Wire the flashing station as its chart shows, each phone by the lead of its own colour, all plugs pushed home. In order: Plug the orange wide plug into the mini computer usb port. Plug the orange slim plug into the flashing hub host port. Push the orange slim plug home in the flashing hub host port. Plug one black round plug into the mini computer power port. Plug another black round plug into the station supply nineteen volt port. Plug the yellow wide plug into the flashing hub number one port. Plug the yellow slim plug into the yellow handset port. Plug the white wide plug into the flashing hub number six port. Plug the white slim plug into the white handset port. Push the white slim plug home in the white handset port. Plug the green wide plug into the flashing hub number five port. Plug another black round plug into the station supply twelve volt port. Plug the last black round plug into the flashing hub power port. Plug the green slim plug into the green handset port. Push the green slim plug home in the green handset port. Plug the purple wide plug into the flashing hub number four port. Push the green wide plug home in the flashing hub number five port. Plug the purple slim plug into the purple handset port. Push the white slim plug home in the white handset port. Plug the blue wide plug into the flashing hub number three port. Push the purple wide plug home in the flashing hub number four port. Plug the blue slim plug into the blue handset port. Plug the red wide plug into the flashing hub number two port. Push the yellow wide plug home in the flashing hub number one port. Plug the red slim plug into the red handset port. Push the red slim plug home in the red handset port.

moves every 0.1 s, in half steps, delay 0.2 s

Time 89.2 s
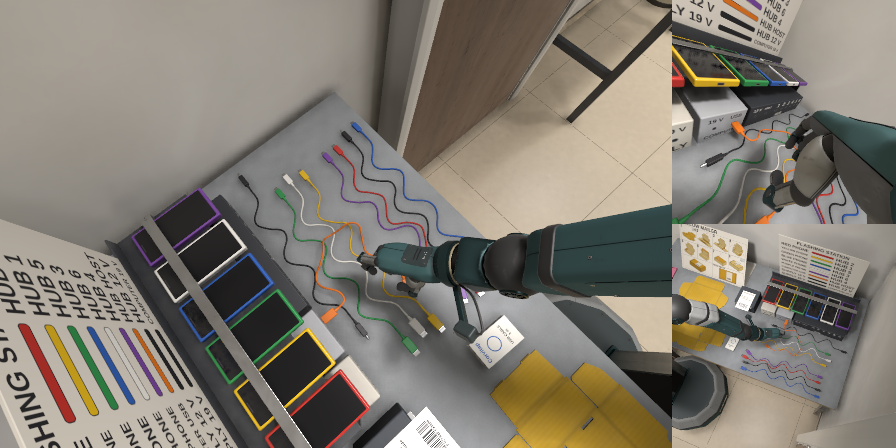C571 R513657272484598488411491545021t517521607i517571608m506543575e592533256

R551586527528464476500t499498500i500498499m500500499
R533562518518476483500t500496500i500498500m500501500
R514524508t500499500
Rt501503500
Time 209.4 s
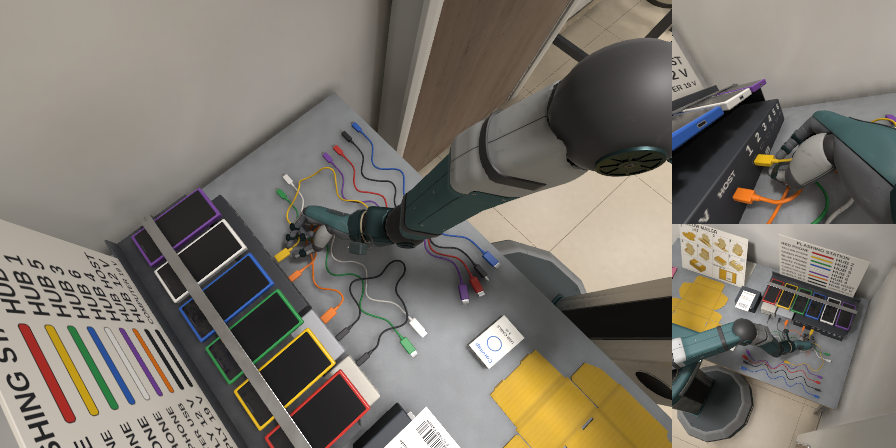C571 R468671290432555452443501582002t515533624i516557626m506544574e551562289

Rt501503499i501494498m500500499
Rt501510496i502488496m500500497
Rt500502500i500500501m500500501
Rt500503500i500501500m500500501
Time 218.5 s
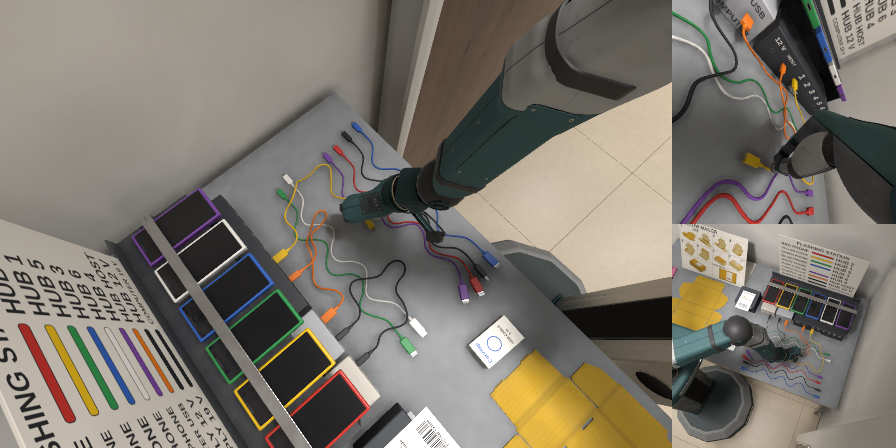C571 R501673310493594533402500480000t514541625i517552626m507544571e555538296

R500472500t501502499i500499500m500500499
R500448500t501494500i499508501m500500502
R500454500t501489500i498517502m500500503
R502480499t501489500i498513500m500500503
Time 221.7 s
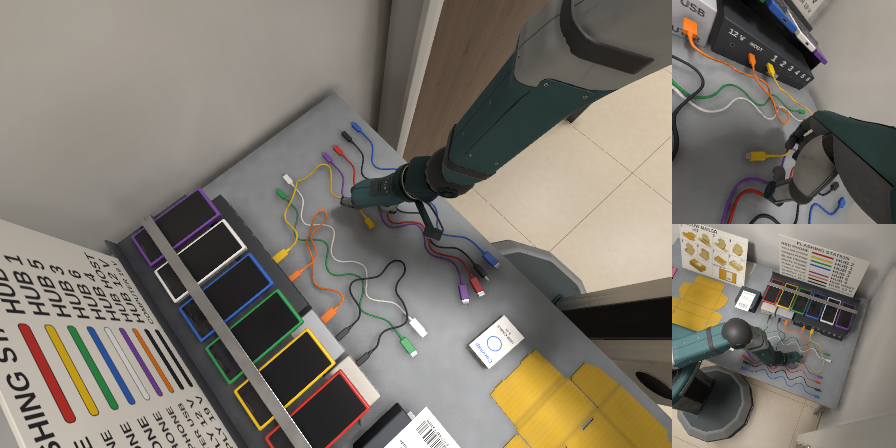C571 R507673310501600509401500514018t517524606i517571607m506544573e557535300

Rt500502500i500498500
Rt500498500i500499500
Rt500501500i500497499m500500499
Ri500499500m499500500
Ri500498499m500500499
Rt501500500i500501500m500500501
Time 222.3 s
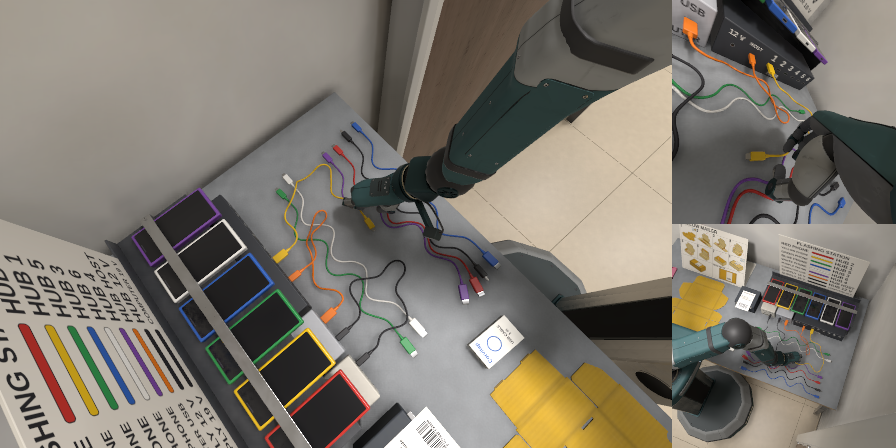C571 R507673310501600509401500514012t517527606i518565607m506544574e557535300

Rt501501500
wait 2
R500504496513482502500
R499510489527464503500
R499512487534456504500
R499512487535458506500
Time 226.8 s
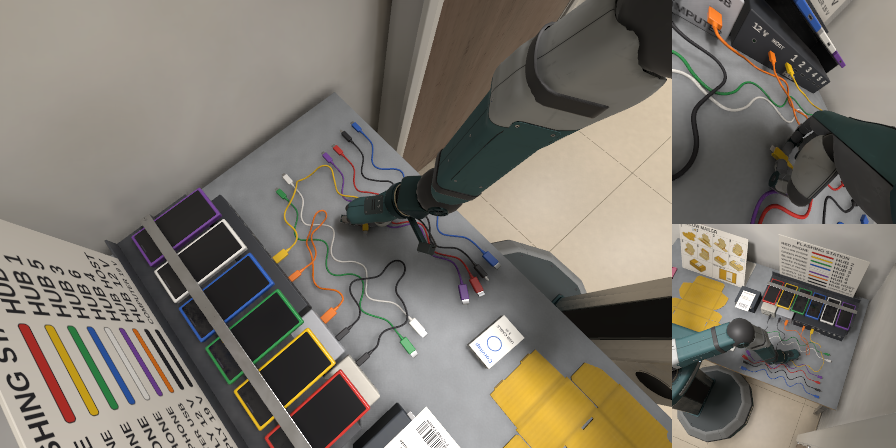C571 R504681306500600508401499512002t518534606i518558607m506545566e554543297

R494502506468546513500t500501500m500499501
R497502506469546515500
R498502508469544519500m500499502
R499502507471542523500
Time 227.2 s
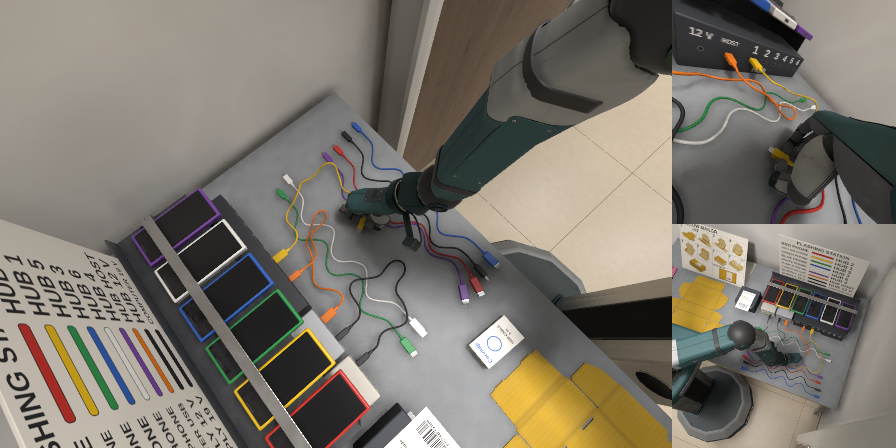C571 R503681306493599486410500544002t518534606i518559607m506544566e554545299

R498502505471540525500
R498504505471538530500
R499504507472536532500
R501506506472534536500t500503499i500498499
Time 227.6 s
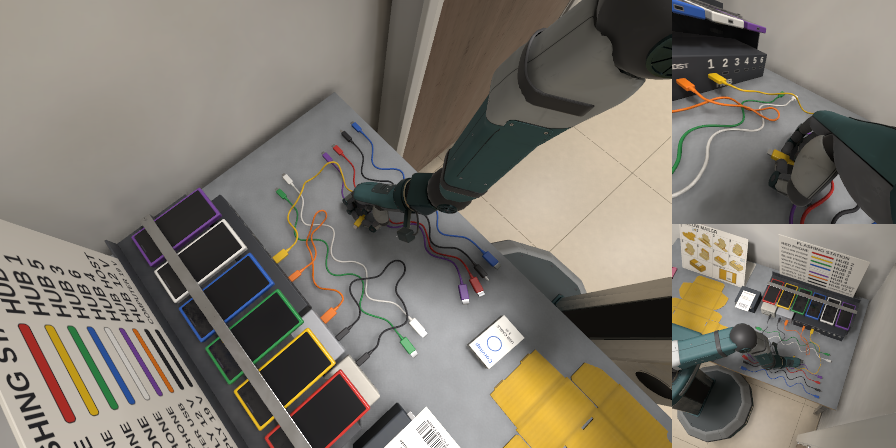C571 R501681306471591470427500569002t518534606i518559607m506543568e554548300

R501506506471532539500m500501499
R501506506473528542500
R504508507476522543500
R507508505484514529500
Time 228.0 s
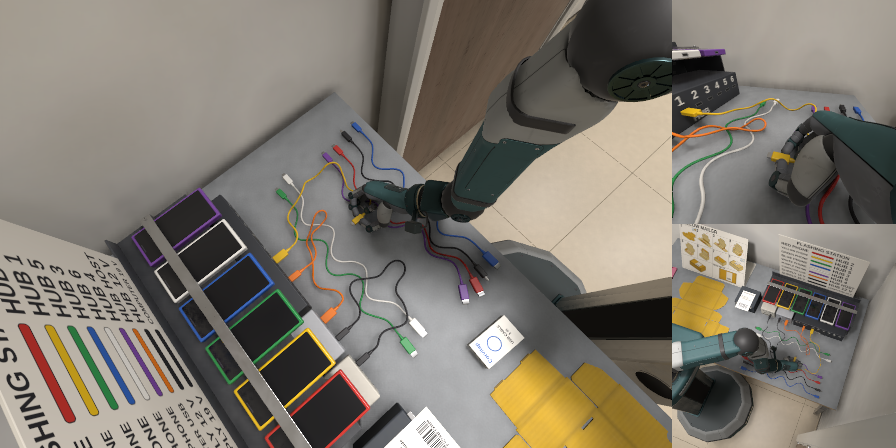C571 R500681307446577464444500583001t518534606i518558607m506543568e553556302

hold
hold
hold
Rt501507497i501493497
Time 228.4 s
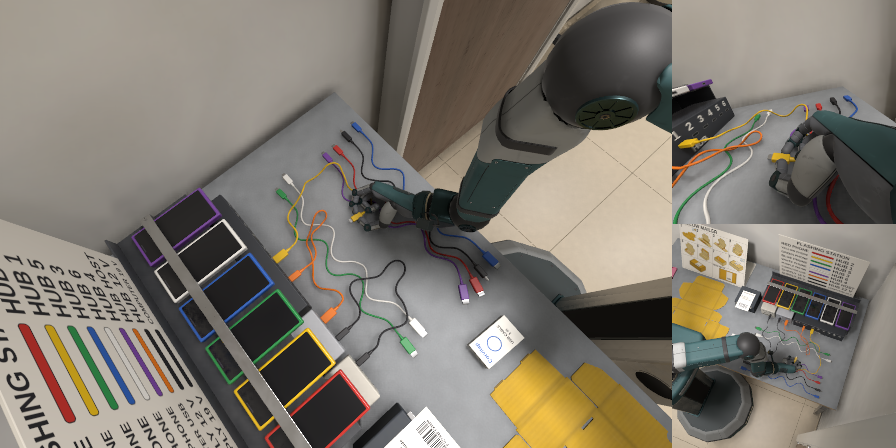C571 R499680308426556463455499589002t518534606i518559607m506544566e553565302

Rt502513493i503488493
Rt502518490i503483490m501501499
Rt502519489m501501498
hold
Ri501483489m501501498
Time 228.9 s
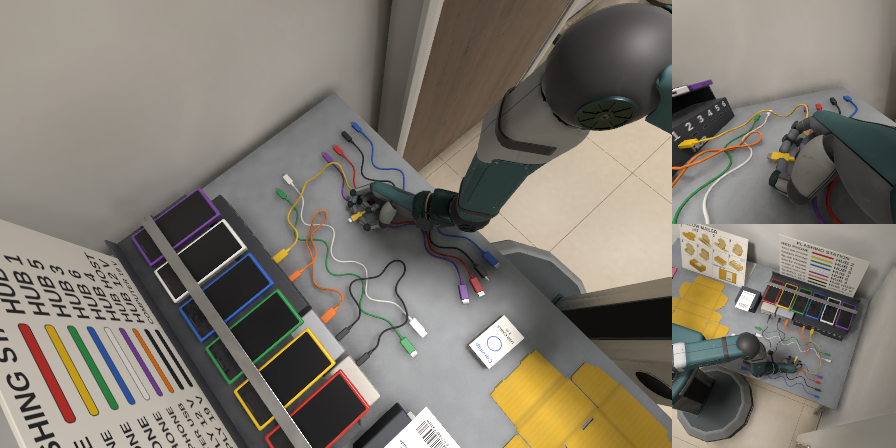C571 R499680308426556464455499589001t518535606i522558607m506544566e553565302

R507506501i502482488
R507490501
R507470501
R502456499
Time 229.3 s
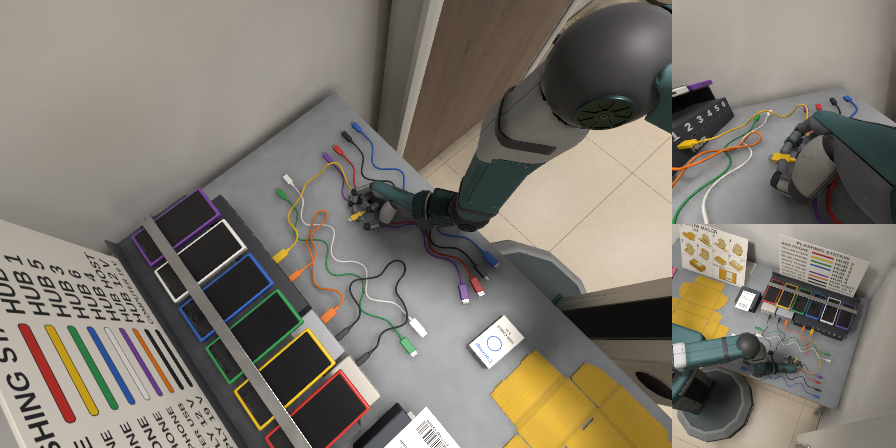C571 R499680308426556464455499589001t516535606i519558608m506545564e553565302

R492446498498500501500t503518489i503483489
R477436495498498501500t503514492i503487492m500500499
R462424493496498502500t502510495i501490495m500500498
R449422489496498502500t502509495i501491495m500500499
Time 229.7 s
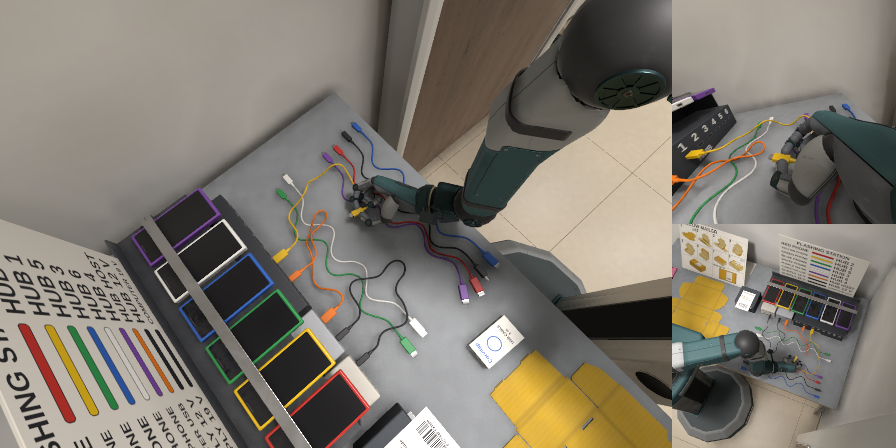C571 R499672308426556463456500590001t517535606i519558608m507545563e553557302

R436428487496496502500
R422454486495496503500
R410476486493496504500
R410478486492496502500t501510495i502490495m500500501
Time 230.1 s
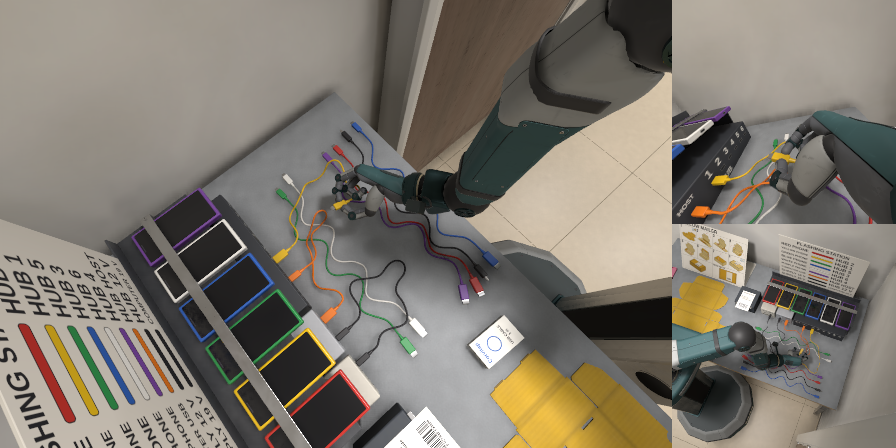C571 R489657306426554461454502589001t517535606i518558608m507545562e554544299

R417468486t501512493i502488493
R448474492496498502500t502514492i503487492
R481490499t501516491i503485491
R498498501
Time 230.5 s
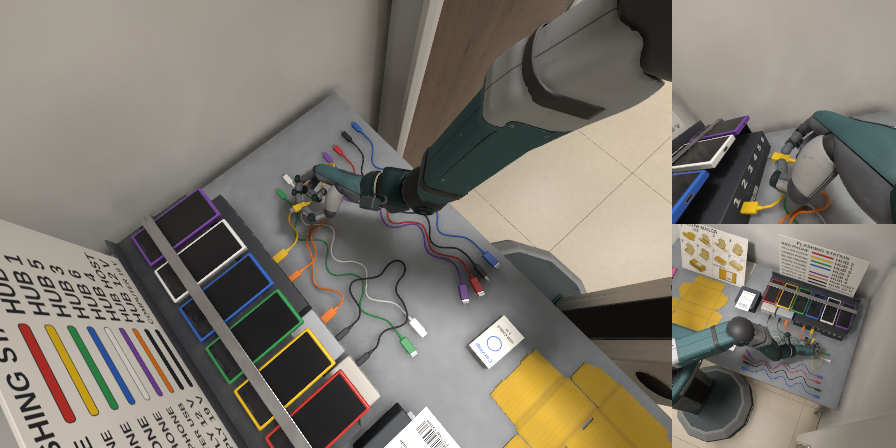C571 R473652303426551457452505588001t517535606i518558608m507545562e554542295

Rt501511494i502489494m500500499
Rt501509495i501491495
hold
hold
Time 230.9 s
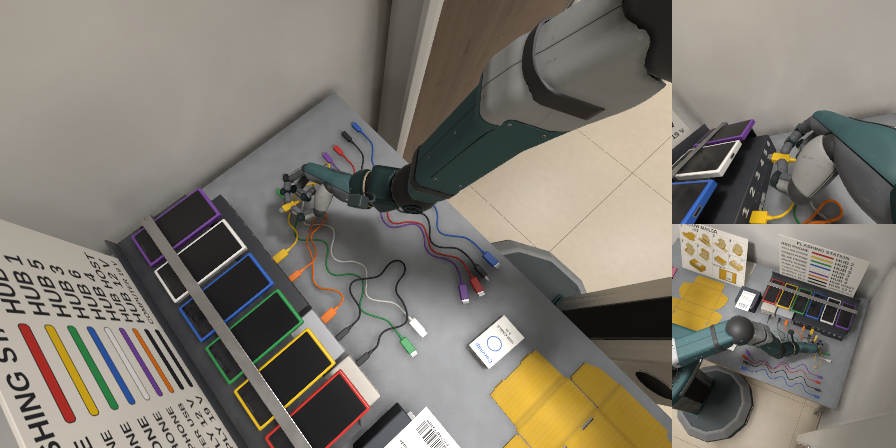C571 R468650302426550456452505587001t517535606i519558608m507545563e554542295

B497500500
B487500499
B473500497
B459500494
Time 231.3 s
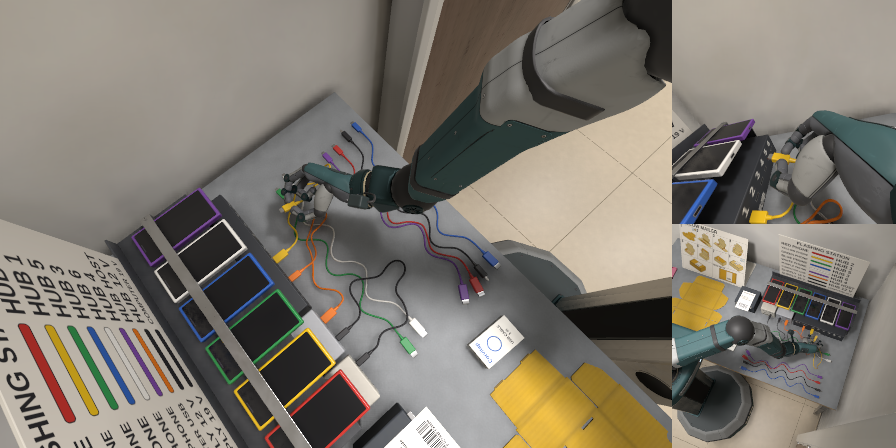C571 R468650302426550456452505587001t517535606i518558608m507545562e554542295

B448500493
B440501492
B435501491
B435501492
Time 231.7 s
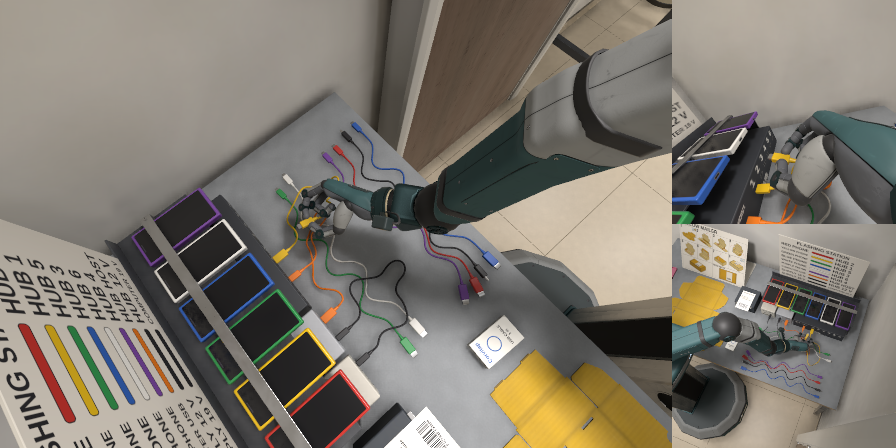C571 R479650293425550457453505588001t517535606i518558608m507545562e564542284

B438500494
B445500494
B456500494
B469500495
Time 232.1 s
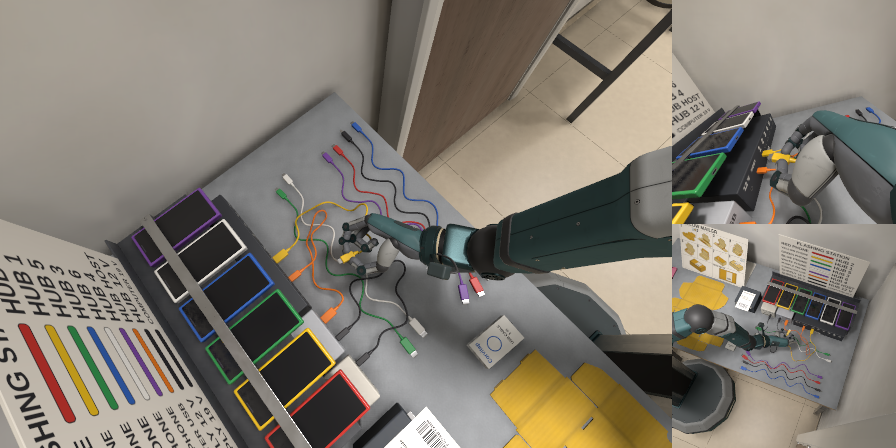C571 R497649277424550459455505589001t517535606i518558608m507545562e581542266

B483500497
hold
hold
hold
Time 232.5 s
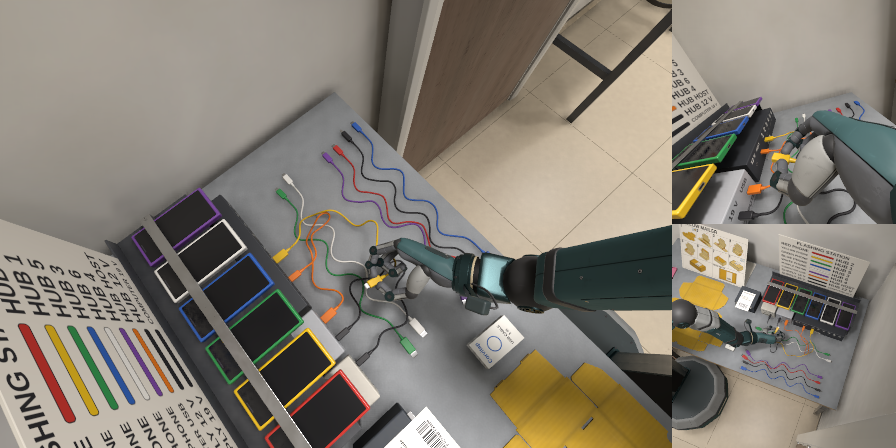C571 R506649268423550460456505590001t517535606i518558608m507545562e591542257

hold
R496498493
R475498466500492500500
R453496435502486499500
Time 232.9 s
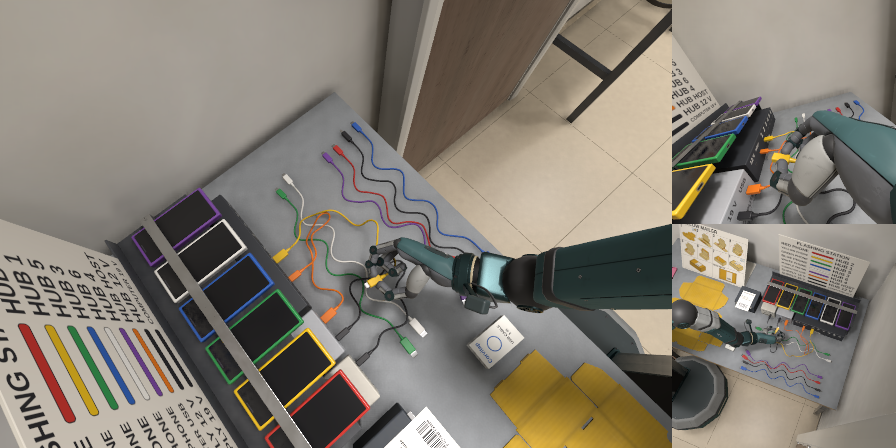C571 R506650269423550460456505590001t517535606i518558608m507545562e591542257

R441496418502484499500
R443498422502484499500t500511494i502489493m500500501
R458504443t501513493i503487492
R473510467500494500500t501515492i503485491
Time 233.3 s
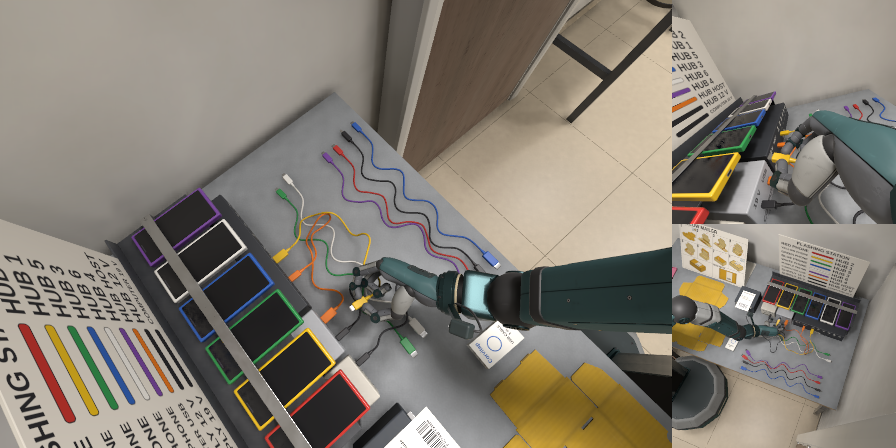C571 R500649260426551455451505587001t517535606i518558608m507545562e589544251

R480514481500496500500t502517490i504484489
R484516484t501513493i503487492
R490510490500498500500t501509495i502490494m500500499
hold
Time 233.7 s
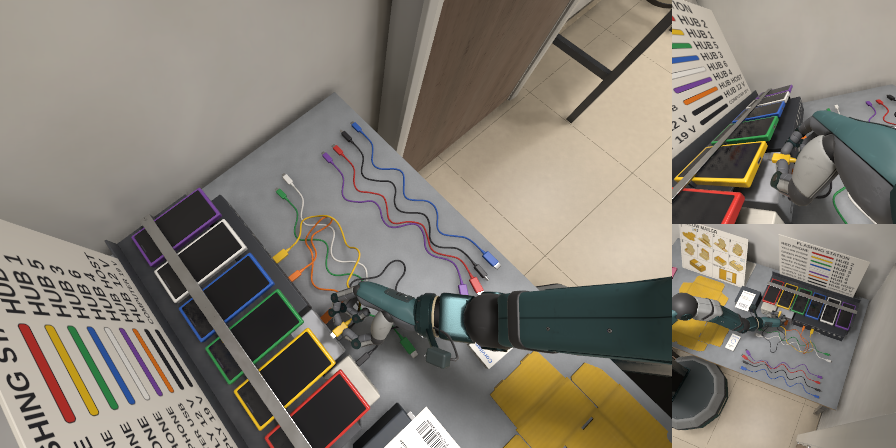C571 R491651249430551451445504583001t516535606i519558608m507545563e588548247

hold
hold
hold
hold
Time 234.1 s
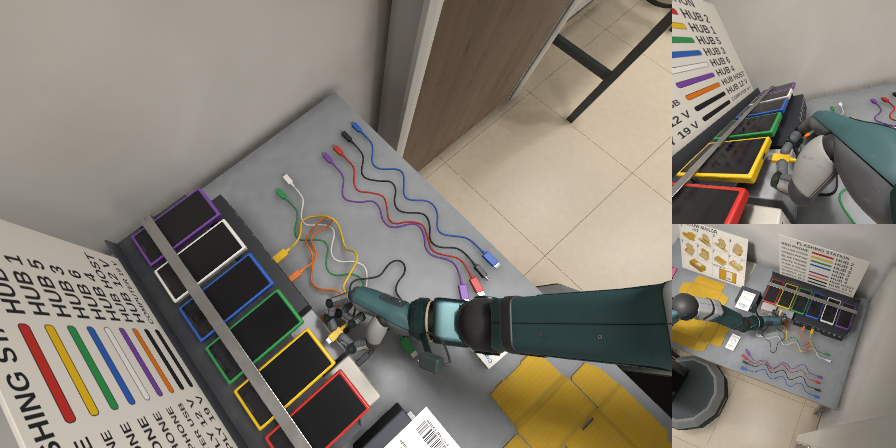C571 R490652247430551450444504583001t516535606i519558608m507545562e587550246

hold
R495500498498500501500
R491502496
R491502496498500501500
R494500497
R495498498
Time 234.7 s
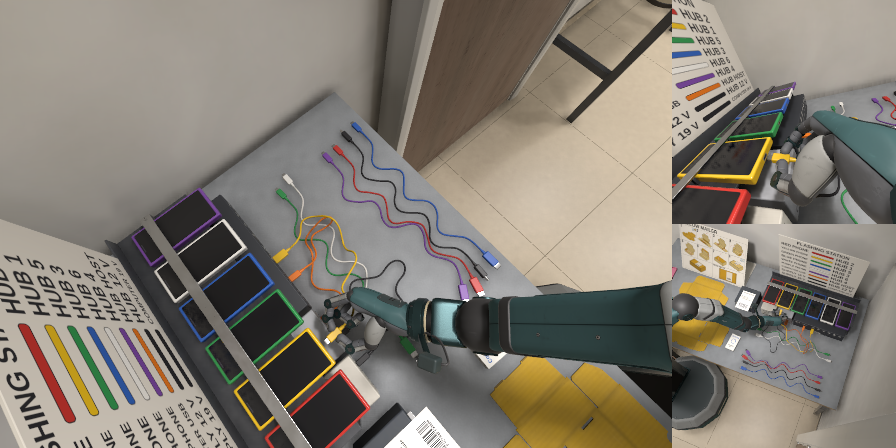C571 R489653247430551450444505583001t516535606i519558608m507545562e587551246

R496498497t501510495m500500501
R496500497t501509496
Rt501510495
Rt502512494i502488493
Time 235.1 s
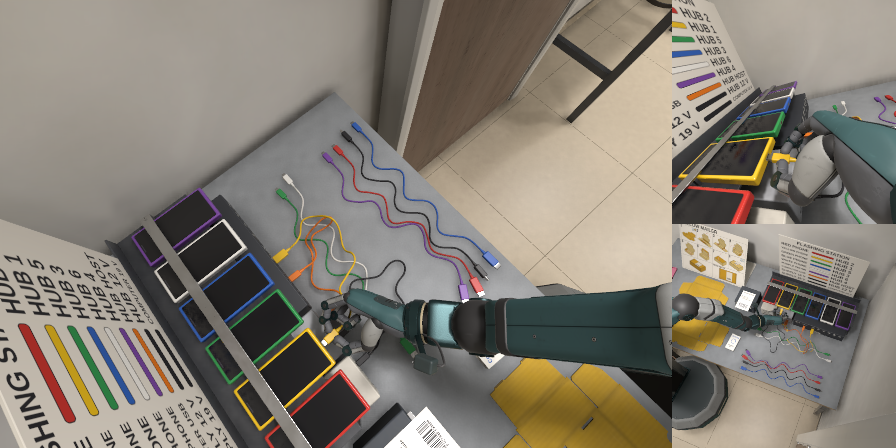C571 R488653246430550449444505583001t516535606i519558608m507545562e587552245

Rt502514493i502486492
Rt502515491i501485490
Rt502517490i499484490
Ri502484489
